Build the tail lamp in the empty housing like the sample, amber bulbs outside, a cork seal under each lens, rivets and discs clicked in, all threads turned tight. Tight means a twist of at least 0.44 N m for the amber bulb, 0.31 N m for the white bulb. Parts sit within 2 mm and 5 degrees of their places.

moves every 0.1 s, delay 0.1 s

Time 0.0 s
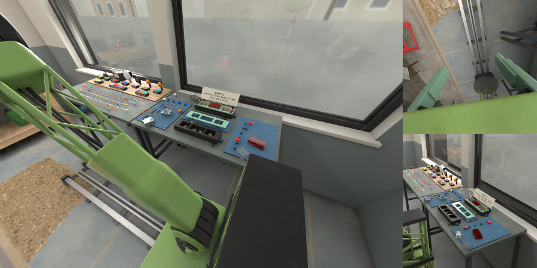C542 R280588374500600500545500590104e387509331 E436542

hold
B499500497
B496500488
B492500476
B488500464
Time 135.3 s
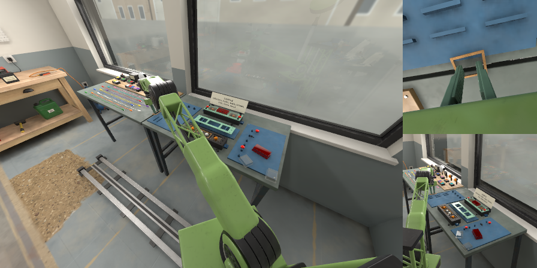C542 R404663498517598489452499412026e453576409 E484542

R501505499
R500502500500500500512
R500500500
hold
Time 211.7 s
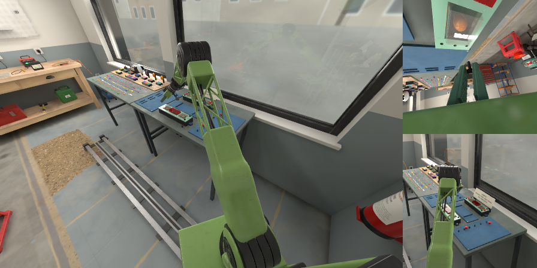C542 R413637502427568507489499401012e492535404 E484542

R489527501502504505500
R496521499
R499513500
R500506500
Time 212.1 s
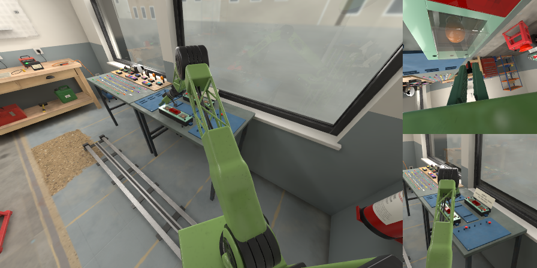C542 R411646502424565511486500401012e491538406 E484542

hold
hold
hold
R501502500500500501500
R501504500
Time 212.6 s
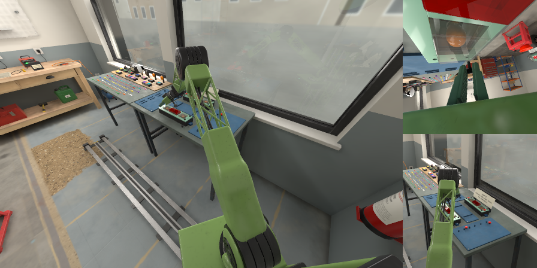C542 R410646502424564511486500401012e491539407 E484542

R501506500
R500505500
R500505500
R500505500
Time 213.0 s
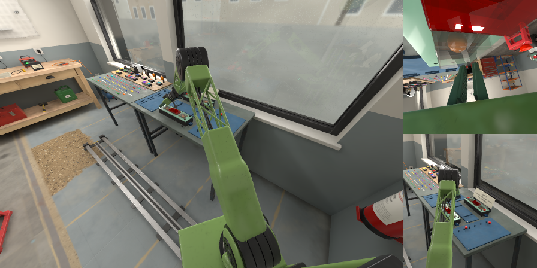C542 R411649502424564511486500401012e491540407 E484542

R500504500
hold
R500502500
hold
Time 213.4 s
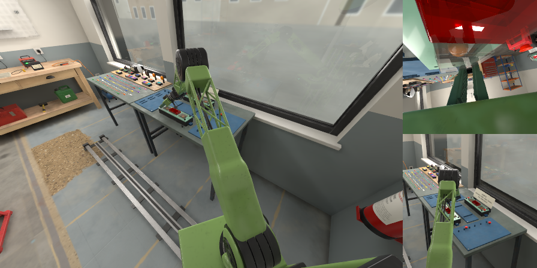C542 R411650502424564511486500401012e490540408 E484542

hold
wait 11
R501501500501500500510
R501501500501500500504
R500501501500500500500
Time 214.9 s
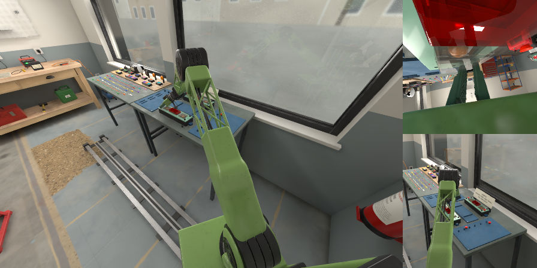C542 R411650502424564511486500401019e490540408 E484542

hold
R500499500
R500493500
R500484500
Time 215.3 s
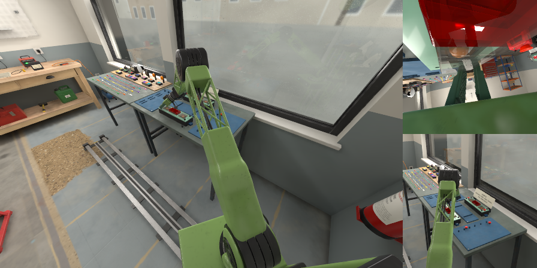C542 R411649502424564511486500401016e491540407 E484542

R502474498500499499500
R506469493501497497500
R520478479504492489500
R536494465507486481516
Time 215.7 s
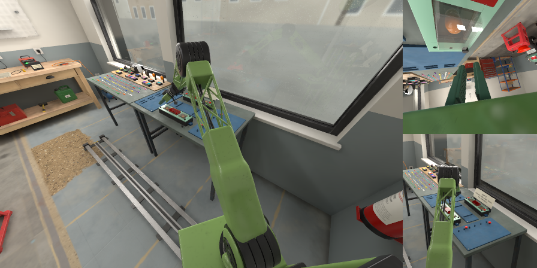C542 R413639500426567509489502401016e492535404 E484542

R546505456509481476500
R550513453509478474500
R550515452508476474500
R551514452507475474500
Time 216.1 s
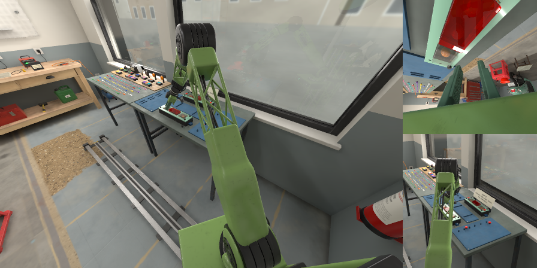C542 R435642478455589501525514404032e496517390 E484542

R552513453506474475500
R552512454506473475500
R549514457505474477500
R543516461503476480500
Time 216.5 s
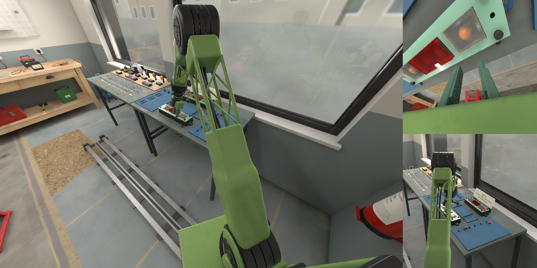C542 R454647461484599500559509420032e496509382 E484542

R528520475501484487500
R512520489500493494500
R503516498
R500509500
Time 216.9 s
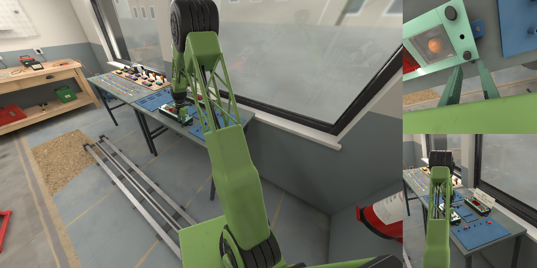C542 R464655452499600500574501433032e495508379 E484542

R500505500500500499500
hold
hold
hold
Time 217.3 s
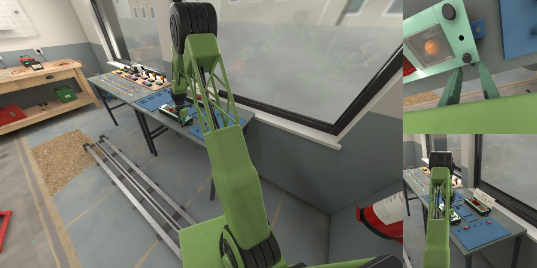C542 R464657453500600500574500433032e494508380 E484542

R500506500
R500512500
R500516500
R500515500
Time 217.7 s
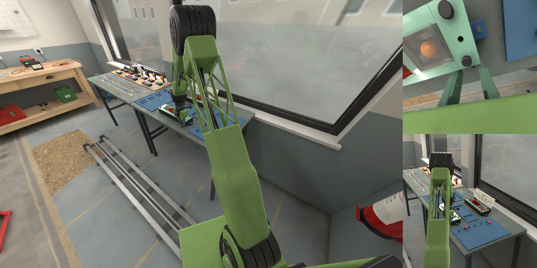C542 R464660453500600500574500433032e494510381 E484542

R500512500
R500510500
hold
R500502500
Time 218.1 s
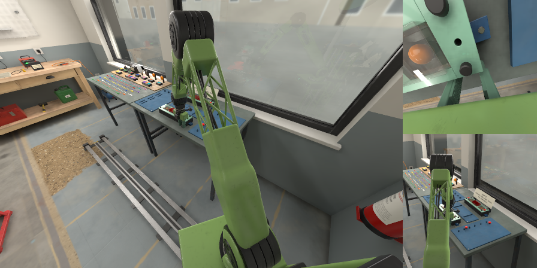C542 R464665453500600500574500433032e493513384 E484542

R500500500500500500486
hold
hold
hold
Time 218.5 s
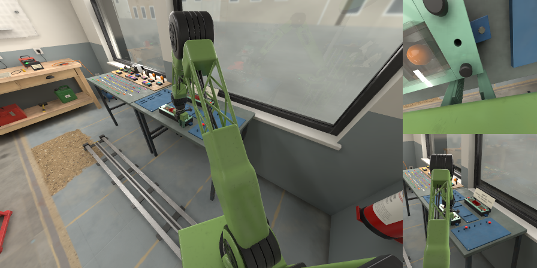C542 R464665453500600500574500433024e492513384 E484542

hold
R500500500500500500492
hold
hold
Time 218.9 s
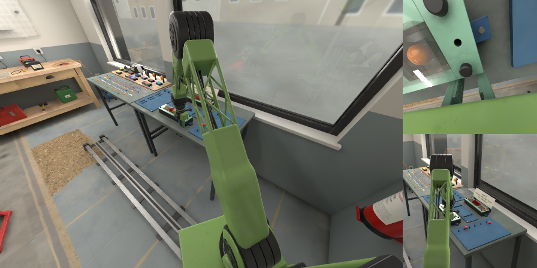C542 R464665453500600500574500433024e492513384 E484542

R500495499
R500489499
R500483499
R502482497
R507484483
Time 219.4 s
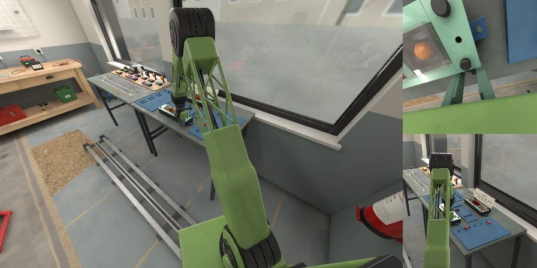C542 R464661452500600500574500433024e493511382 E484542

R513487468
R518488456
R521488451
R524485456499498500500
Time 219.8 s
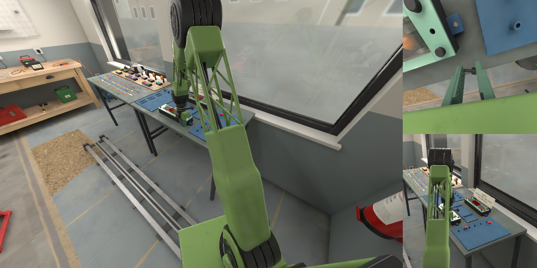C542 R470654437500600501574500433024e499499369 E484542

R526483470499497500500
R525482506499494500500
R521482542499491499500
R518484562499490499500
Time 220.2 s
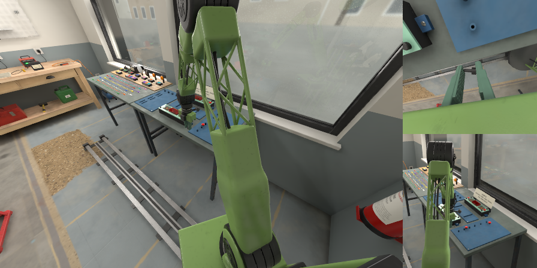C542 R479648430500600500577501437024e505493364 E484542

R517483563500490500500
R517482563500489500500
R517484562500489500500
R516488559501489500500
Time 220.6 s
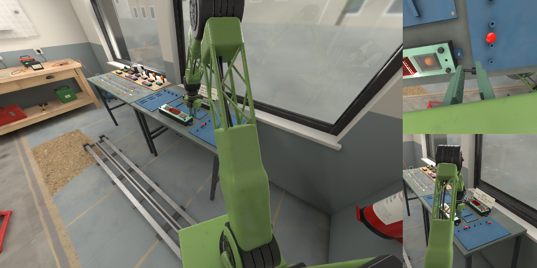C542 R487640456500600498586499450024e510499374 E484542

R516493555501490500500
R514504550501491500500
R512516543501492500500
R507527528501494500500
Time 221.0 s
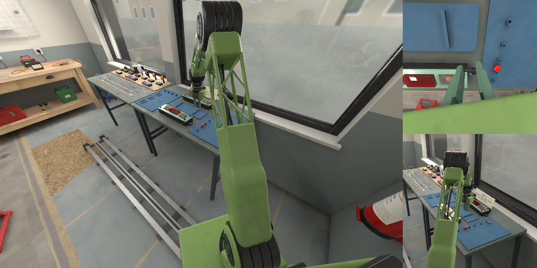C542 R495638482500600499593499464024e515512390 E484542

R503535514501497500500
R501539505
R501538501
R500531499
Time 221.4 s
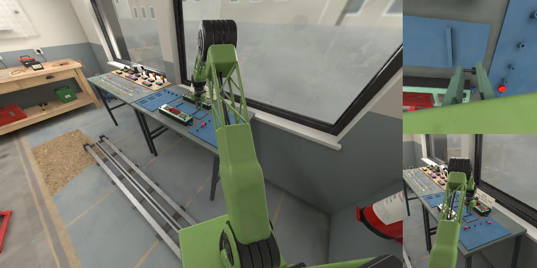C542 R496653488500600499595500469024e514521399 E484542

R500523499
R500512500
hold
hold
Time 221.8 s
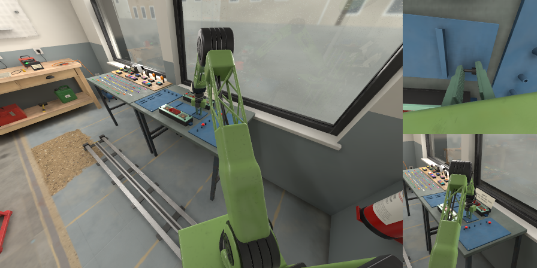C542 R496661488500600500595500468024e513524401 E484542

hold
R499501500
R499503500
R500504500
R500503500
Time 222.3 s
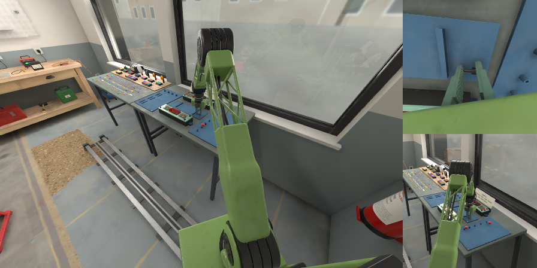C542 R496662488500600500595500468024e513524401 E484542

R500502500
hold
hold
hold
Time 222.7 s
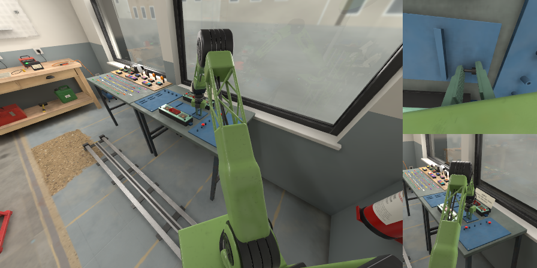C542 R496663488500600500595500468024e513525402 E484542

R500500500500500500510
R500500500500500500508
hold
hold
hold
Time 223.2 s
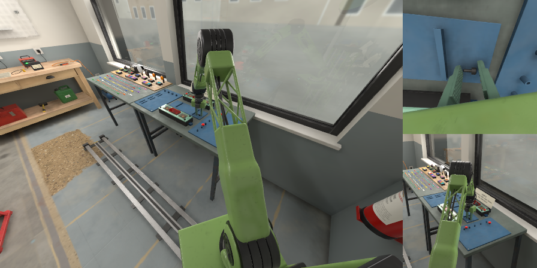C542 R496663488500600500595500468032e513525402 E484542

hold
R500496499500501501500
R500487499499503503500
R499484497497511509500
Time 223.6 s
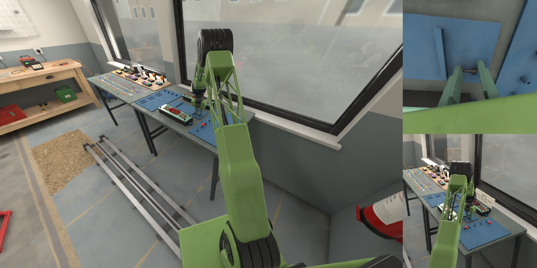C542 R496662487499600499594501467032e514523401 E484542

R498490495495521517500
R498496495493527523489
R498497495492529525500
R498498496492530525500
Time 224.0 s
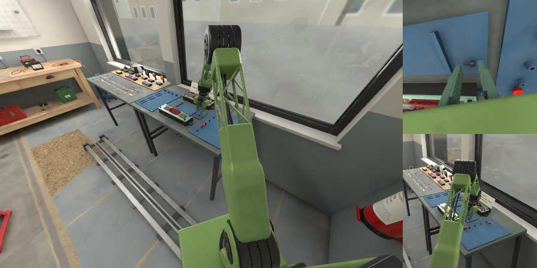C542 R495658486477597496581516444032e522522401 E484542

R498498497492530524500
R499498498491530523500
R500497498491530523500
R501497499492530522500
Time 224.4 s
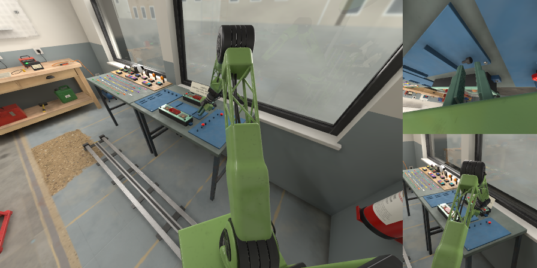C542 R494657484442581504534529411021e535522402 E484542

R502497500492530521500
R503498501492530519500
R505498501491531518500
R505497501492531517500
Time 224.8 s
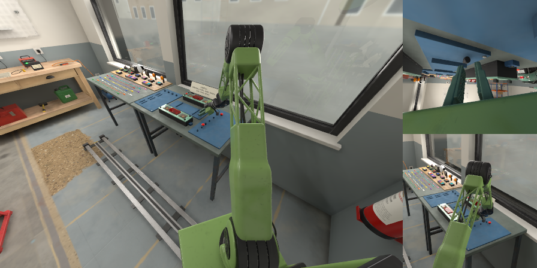C542 R495656484427563526483520403021e541521401 E484542

R506498501493530516500
R507499501494526513500
R506500501496519509500
R503500501498511505500
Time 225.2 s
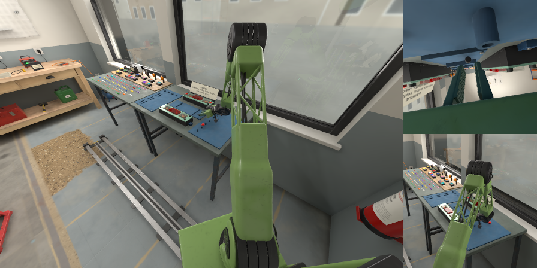C542 R498655485430551550443503418021e541520400 E484542

R501501501499505502500
R500501500
hold
hold
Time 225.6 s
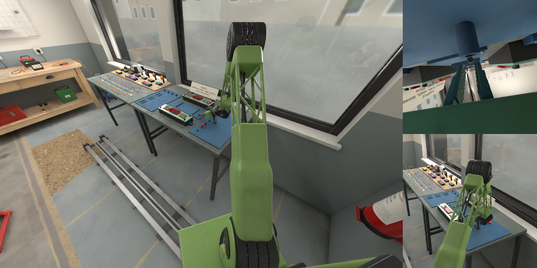C542 R499655485432550554438500422021e541520400 E484542

R495503503
R490506506500499500500
R488509508
R489508508
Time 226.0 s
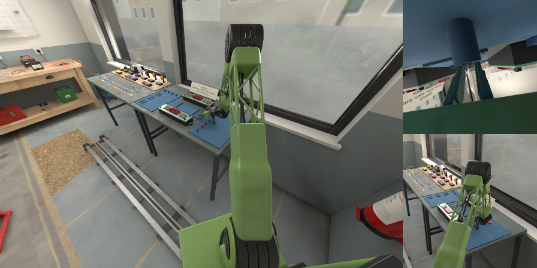C542 R496657486432550553438500421021e540521401 E484542

R491506506
R494504504
R497502502
hold
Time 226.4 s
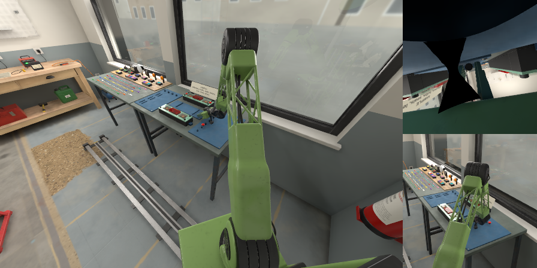C542 R493659489432550553438500421021e537524404 E484542

R499501500500500500487
hold
hold
hold
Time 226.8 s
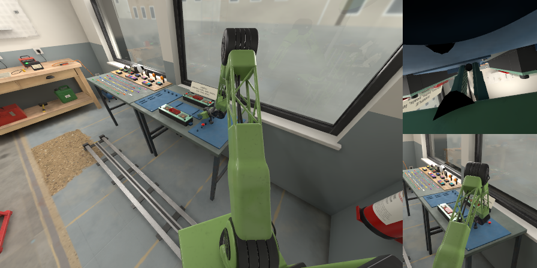C542 R492659489432550553438500421013e537524404 E484542

hold
hold
R498489501501498499500
R493479502502494497500
R477480504507482489500
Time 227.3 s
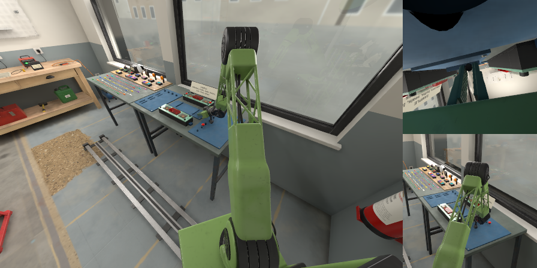C542 R492656489431550552440501420013e537523403 E484542

R462489508513471481500
R456494509516465477500
R458493509518464476500
R460494511519465476500
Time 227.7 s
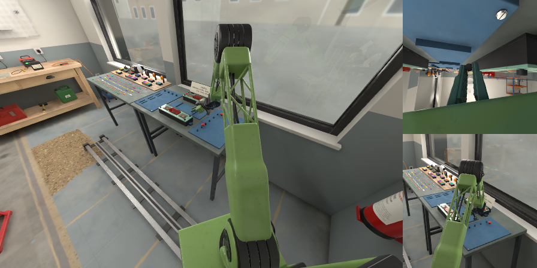C542 R476651492429562532483530406013e529521401 E484542

R460495512520466475500
R460494512521467475500
R461493513522467475500
R462493515522467475500
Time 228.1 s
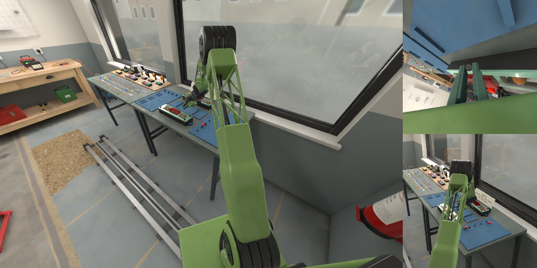C542 R459649497442579520544551426013e515522400 E484542

R462494516523467474500
R461493517523468474500
R461492517523468475500
R460491518524468475500
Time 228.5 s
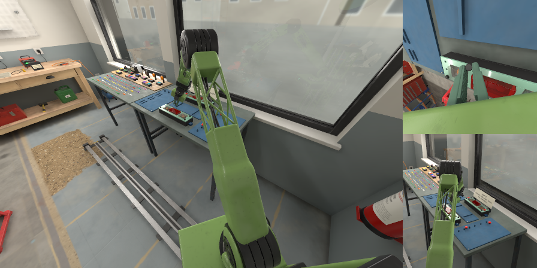C542 R442645505463590525587542476013e499524398 E484542

R460491519524468475500
R462496518522471478500
R467505516518475481500
R480512509511485488500
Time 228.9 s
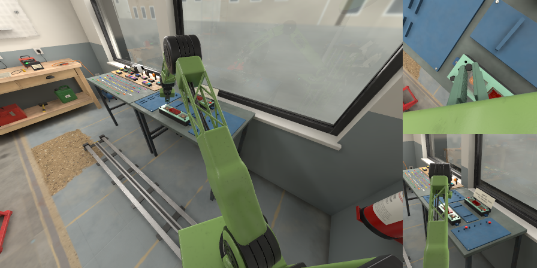C542 R426643513479588542596509528013e483528395 E484542

R493515503505495496500
R501511500
hold
hold
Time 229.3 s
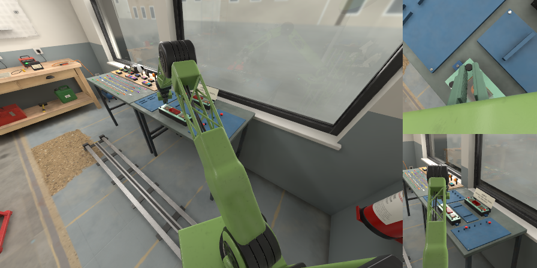C542 R422648514481586547593500537013e478532396 E484542

hold
hold
R501502500
R500505500
R500506500500500499500
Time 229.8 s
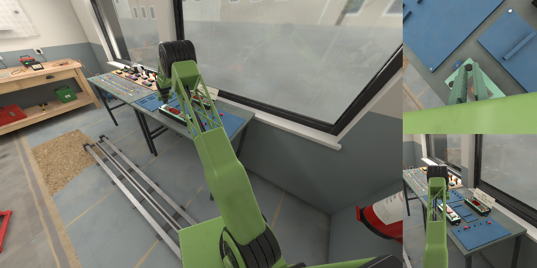C542 R422648514481586547593500537013e478533396 E484542

R500505500
R500504500
R500505500
R500504500
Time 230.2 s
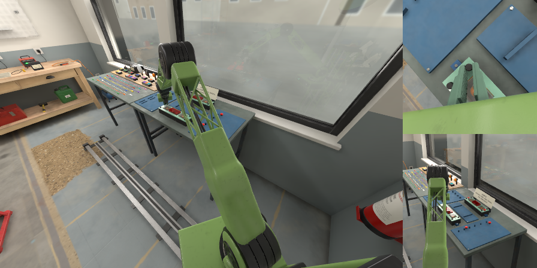C542 R422651514482587547593499537013e477534397 E484542

hold
hold
R500500500500500500510
R500500500500500500504
hold
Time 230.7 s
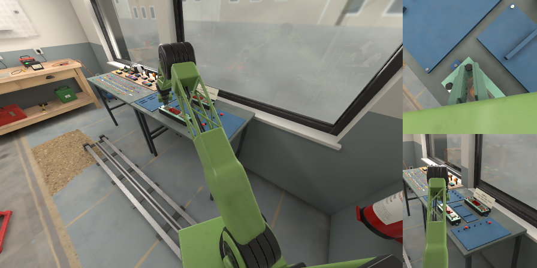C542 R422651514482587547593499537013e477534397 E484542

hold
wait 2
R500499500
R500496500
R500493500499500500500
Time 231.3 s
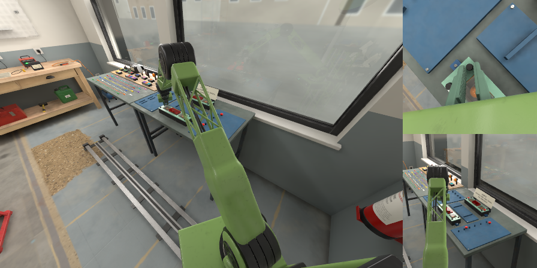C542 R422651514482587547593499537017e477534397 E484542

R500490500497500499500
R500490500494500497500
R500495499488501494500
R501501498482501492500
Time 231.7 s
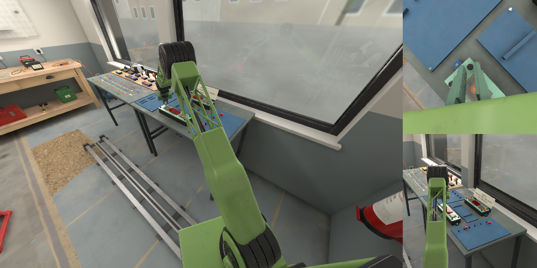C542 R422647514484589543593499537017e477534397 E484542

R501504499479501491483
R501504499479500492500
R500504498480499494500
R500503498485499496500
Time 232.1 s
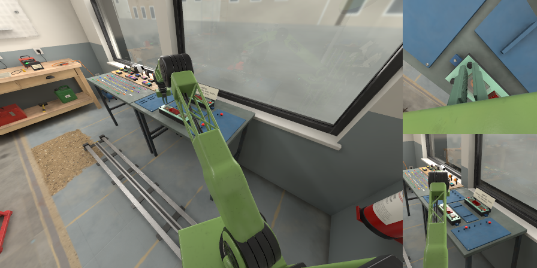C542 R423648513497599512593499536000e473552408 E484542

R500502499491500497500
R500501499495500498500
hold
hold
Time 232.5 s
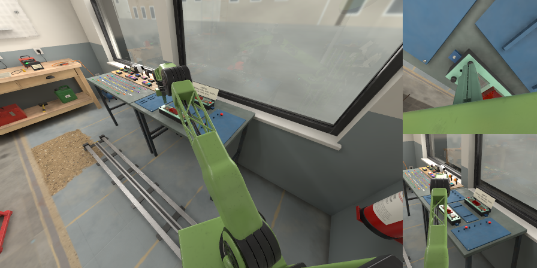C542 R422649513500600500593500537000e471560411 E484542

hold
R501506500
R501511500
R500513500
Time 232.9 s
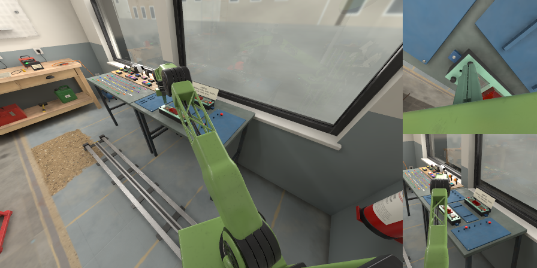C542 R423649513500600500593500537000e471560412 E484542

R500511500
R500512500
R500514500500500500500
R500515500
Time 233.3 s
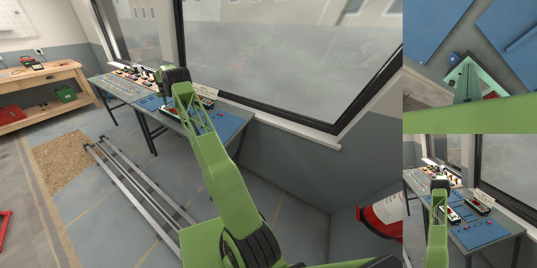C542 R422652513500600500593500537000e471560412 E484542

R500513500
R500503500
R498493498
R490489488
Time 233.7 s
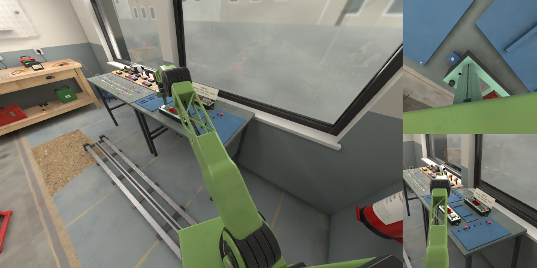C542 R423652513500600500593500537000e471560412 E484542

R482490477
R479497473
R482502477
R489506487
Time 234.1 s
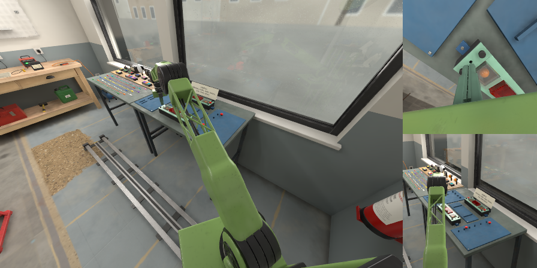C542 R416649505500600500593500537000e468554407 E484542

R495509495
R500511500
R501510500
R500512500
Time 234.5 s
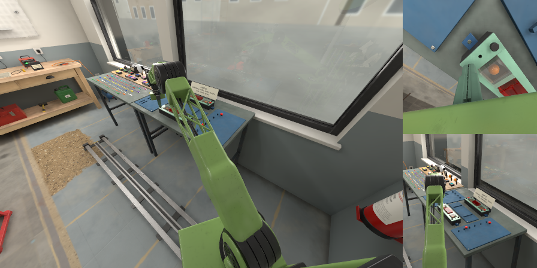C542 R414652501500600500593500537000e466553405 E484542

R500515500
R500516500
R500514500
R500503500
